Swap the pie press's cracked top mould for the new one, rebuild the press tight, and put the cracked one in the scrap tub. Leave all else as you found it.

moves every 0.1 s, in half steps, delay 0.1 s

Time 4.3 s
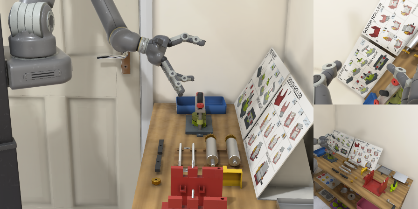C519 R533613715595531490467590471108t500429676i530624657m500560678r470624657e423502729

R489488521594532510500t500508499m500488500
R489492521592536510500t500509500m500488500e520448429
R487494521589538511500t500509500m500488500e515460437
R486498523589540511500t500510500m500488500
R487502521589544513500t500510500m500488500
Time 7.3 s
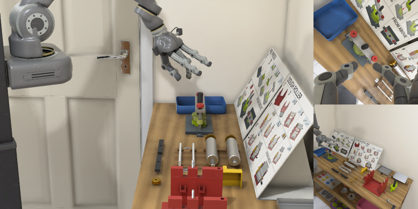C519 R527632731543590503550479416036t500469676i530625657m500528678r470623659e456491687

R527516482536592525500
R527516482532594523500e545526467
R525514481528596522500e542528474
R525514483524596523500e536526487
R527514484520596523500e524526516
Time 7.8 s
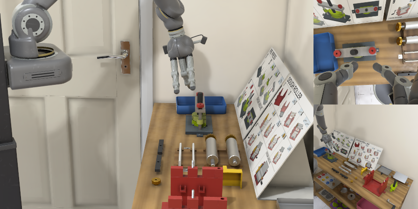C519 R534636726524597501462511408036t500469676i530625657m500528678r470623659e467498680

R527516482516596522500e511526542
R524514485511586518500e503524560
R522512486505578516500e496526575
R518510489503570516500e492532582
R516508491503560511500e488536580
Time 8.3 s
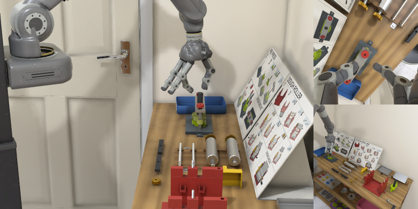C519 R540640722505600500405505470036t500469676i530625657m500528678r470623659e468505697

R513504494500544506500e488530561
R505502497499520504500e494516530
R500500500
R501500498
hold
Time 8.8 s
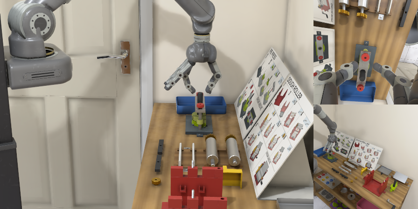C519 R542641721500600500400500496036t500469676i530625657m500528678r470623659e467510705

hold
R500522500t500501500m500499500e502512513
R500542500e506528525
R501552503e508534528
R502548501501500498500e506532527
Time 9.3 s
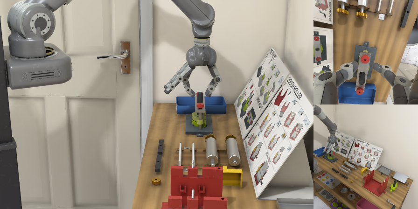C519 R542647721499600499400499495034t500470676i530625657m500527678r470623659e468515710

R499538497e503526522
R498526499e503520516
R500514500e502510507
Re502502501
R500500500
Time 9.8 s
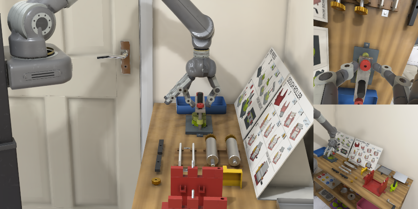C519 R542655721500600500400500495034t500470676i530625657m500527678r470623659e469519713

hold
hold
hold
R501500498500498500500t500505500m500495500r500502498
R501500498500496500500e497504508
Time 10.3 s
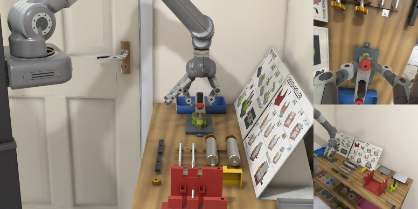C519 R542655721500600500400500495034t500470676i530625657m500527678r470623659e469519713

R500500500500496500500t500505500m500495500e494506513
R499500502500496500500t500505500m500495500e494506511
R500500500500494500500t500506498i500498501m500491497r500502498e495504509
R500500500500486500500t500514495i500495504m500479491r500498501e497504509
R500500500500460500500t500521491i500493506m500468484r500495504
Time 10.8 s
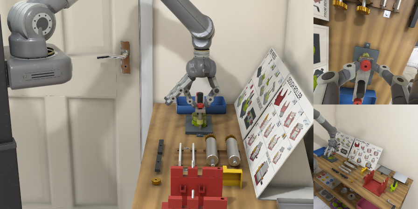C519 R542655721500600500401500490023t500475676i530623658m500522678r470622660e468521716

R500498500500434500500t500521491i500492506m500468485r500493506
R500498500502418501500t500522491i500492506m500467485r500494504
R500498500502402501500i500492506r500495503
R500498500500392500500i500492505r500496503
R500498500500388500500i500492505r500492505
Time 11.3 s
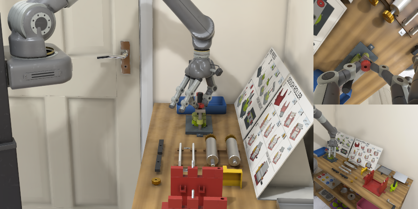C519 R542655721500600500434500425020t500477675i530612667m500520677r470610668e472518707

R500498500500388500500i500492505r500493504
R500498500500388500500i500492505r500497501
R498498499502388501500i500492505r500497501
R498498499502388501500i500493504r500495502
R498498499500388500500r500493503
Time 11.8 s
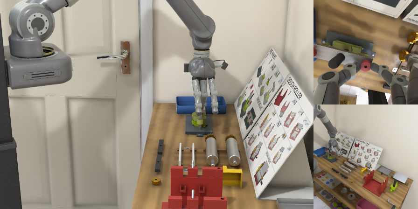C519 R542655721500600500537500407020t500477675i530600674m500521677r470603672e477515697

R498498499500388500500r500494503
R498498499502388501500r500495502
R498498499502388501500
R498498499500388500500
R498498499499388502500
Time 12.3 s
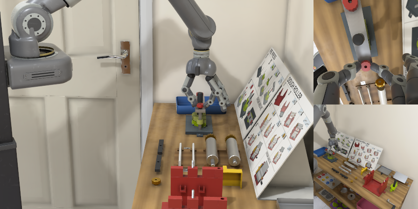C519 R542655721501600500599499490020t500477675i530597676m500521678r470595676e481515686

R500498500499390502500e519510456
R500498500500388500500
R498498499500388500500
R498498499500392500500
R500498500499392502500
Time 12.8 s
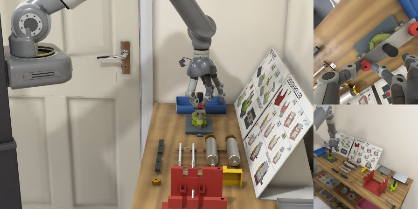C519 R542655721501600500556500583020t500477675i530597676m500521678r470594676e485518675

R500498500499392502500
R500498500500394500500
R498498499500396500500
R498498499500398500500
R500498500500398500500
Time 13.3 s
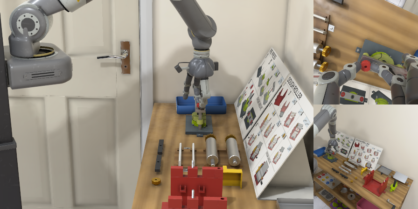C519 R542655721500600500457500590020t500477675i530597676m500521678r470594676e489521667

R498498499500398500500
R498498499500400500500e509516473
R497498501498402499500e511522466
R498498499500400500500e516534453
R498500499500400500500e520552435
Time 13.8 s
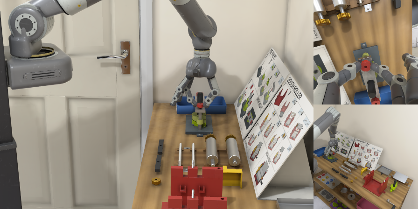C519 R542655721500600500401500516020t500477675i530597676m500520678r470594676e492528658

R498498499500408500500e520562433
R500498500500446500500
hold
hold
hold
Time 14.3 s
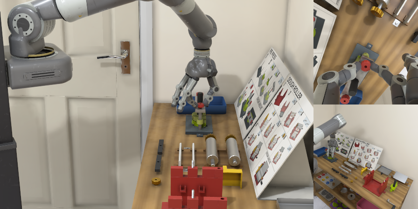C519 R542655721500600500407500463020t500477675i530597676m500520678r470594676e495536650

hold
hold
R500496500
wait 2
R500496500501502498500t500515494m500476490
R500496500501504498500t500505499m500493498e500504494
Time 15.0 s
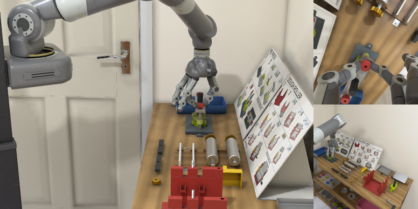C519 R542655721500600500407500464021t500477675i530597676m500521678r470594676e494536650

R500496500500508500500t500499500m500501500
R500496500500518500500t500498500m500502500
R497496501500552500500t500497499m500502499e489462532
R496496501500588500500t500496499m500502499e478432566
R497494501500606500500e469424587
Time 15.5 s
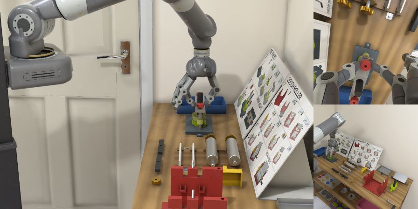C519 R542654721500600500400500504028t500473675i530597676m500524678r470594676e492529657

R500494500500612500500t500498500e464432595
R503492497500612500500e470454576
R503494499500608500500i500511494m500501500r500513494
R501498498500606500500i500516490r500520489
R500500500500608500500i500516490r500520488
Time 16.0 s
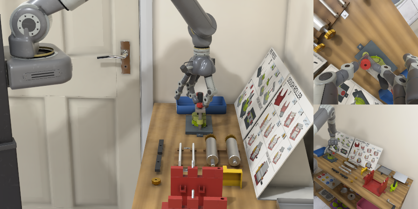C519 R542653721500600500455500589031t500471675i530605671m500526678r470605671e485517674

R497500501500608500500i500515489m500501501r500516489
R497500501500608500500i500513490r500512491
R498500499500610500500r500508493
R501500498500612500500i500506495
R500500500500614500500r500502498
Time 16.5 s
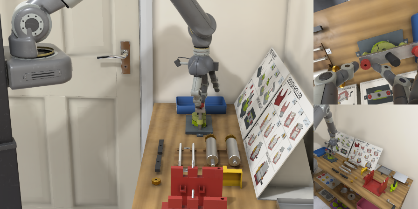C519 R542653721500600500557500582033t500471675i530623658m500527678r470623658e481515684

R500500500500614500500r500502499
R500500500500614500500
R500500500500614500500
R500500500500614500500
R500500500500614500500
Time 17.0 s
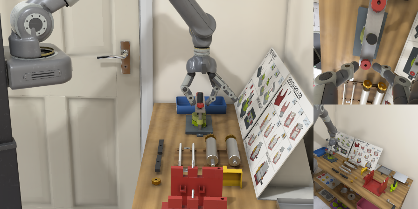C519 R542653721500600500599500485033t500471675i530624657m500527678r470625657e477514695

R498498499500614500500
R498500499500614500500
R500500500500614500500
R500500500500614500500
R499500502498614499500
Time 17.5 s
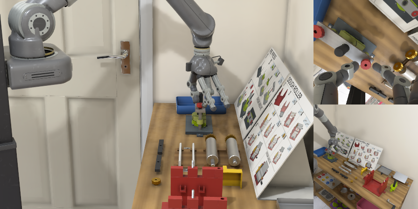C519 R542653721500600501530501404033t500471675i530624657m500527678r470625657e471516707

R500500500498614499500
R500500500500614500500
R500502500500614500500
R500502500498614499500
R499504502498614499500
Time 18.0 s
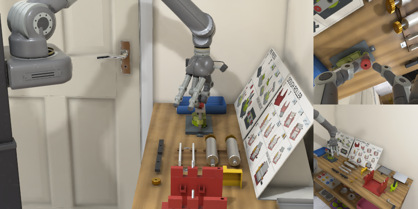C519 R542653721500600500427500431033t500471675i530624657m500527678r470625657e465522720

R500506500500614500500e483528539
R501508498500614500500
R501506498500590500500
R499502502498544499500
hold
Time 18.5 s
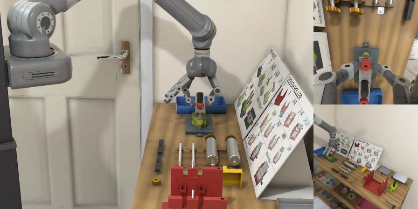C519 R542654721500600500401500511033t500471675i530624657m500527678r470625657e461529729

R501500498500500500500
hold
R500500500500498500500t500504501m500494500
R500500500500496500500
R498500499500496500500t500504500m500494499
